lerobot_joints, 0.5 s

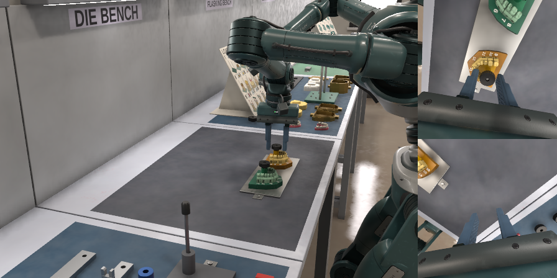R joints 115 45 -126 117 -82 66 6, 399 -194 976, 0 0 -100, 86 -52 0, 36. L joints 97 14 -113 111 89 -67 13, 346 4 923, 0 -1 -100, 99 12 0, 35. Torso joints 439. Base. Camera 100 1180 1355, 34 -88 -33, -93 -36 -1
{"right_j1.pos": 115.1, "right_j2.pos": 44.8, "right_j3.pos": -126.4, "right_j4.pos": 117.2, "right_j5.pos": -81.8, "right_j6.pos": 66.3, "right_j7.pos": 6.2, "right_grip.pos": 33, "left_j1.pos": 97.3, "left_j2.pos": 13.7, "left_j3.pos": -113.0, "left_j4.pos": 110.6, "left_j5.pos": 89.5, "left_j6.pos": -67.1, "left_j7.pos": 12.6, "left_grip.pos": 32, "t1.pos": 439.4, "forward.pos": 0.0, "left.pos": 0.0, "turn_left.pos": 0.0}

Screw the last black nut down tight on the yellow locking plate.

{"right_j1.pos": 115.2, "right_j2.pos": 44.9, "right_j3.pos": -126.3, "right_j4.pos": 117.2, "right_j5.pos": -81.7, "right_j6.pos": 66.4, "right_j7.pos": 6.1, "right_grip.pos": 33, "left_j1.pos": 97.4, "left_j2.pos": 13.7, "left_j3.pos": -112.9, "left_j4.pos": 110.6, "left_j5.pos": 89.5, "left_j6.pos": -67.0, "left_j7.pos": 72.7, "left_grip.pos": 32, "t1.pos": 438.4, "forward.pos": 0.0, "left.pos": -0.1, "turn_left.pos": 0.0}
